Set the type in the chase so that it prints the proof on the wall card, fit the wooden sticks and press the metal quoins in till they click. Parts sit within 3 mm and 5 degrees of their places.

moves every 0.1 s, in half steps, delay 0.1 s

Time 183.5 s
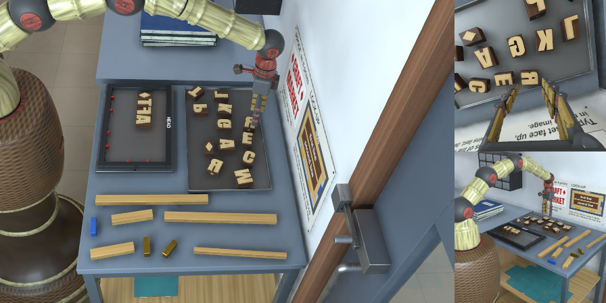C550 R552784525500600500517500599057e454674513

R487526498
R495528498
R497524497
R499510498
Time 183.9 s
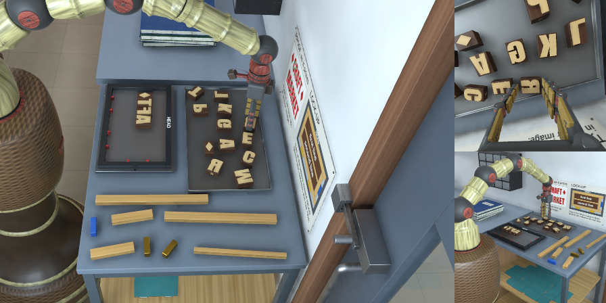C550 R549790526500600500516500599057e454675514

hold
R497496499
hold
hold
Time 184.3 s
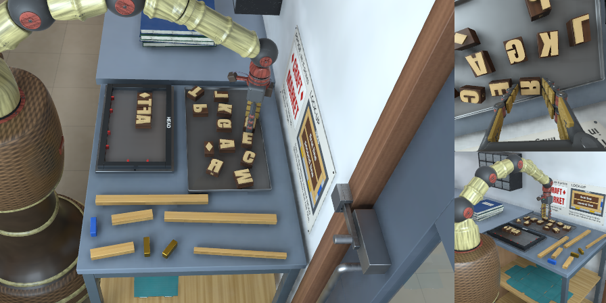C550 R549792526500600500516500599057e454675514

hold
R497496497500500500483
hold
hold
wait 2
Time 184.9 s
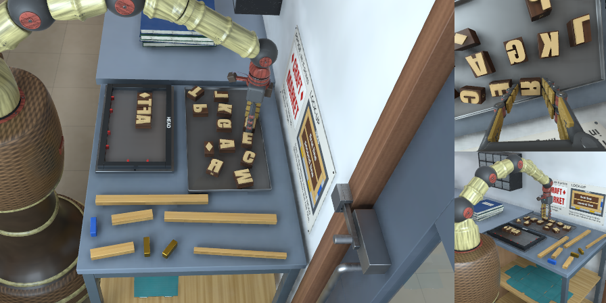C550 R549792526500600500516500599056e454675514

hold
hold
hold
R497496499
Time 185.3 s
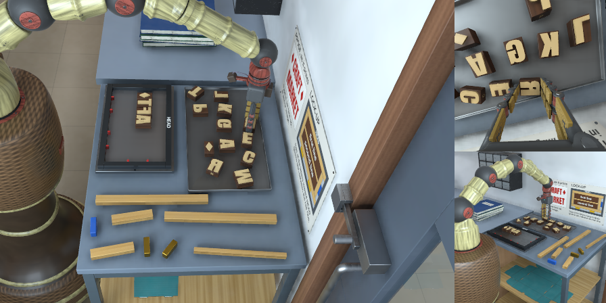C550 R549792526500600500516500599049e454676514

hold
R497484499
R497464499
R490440497500504500500
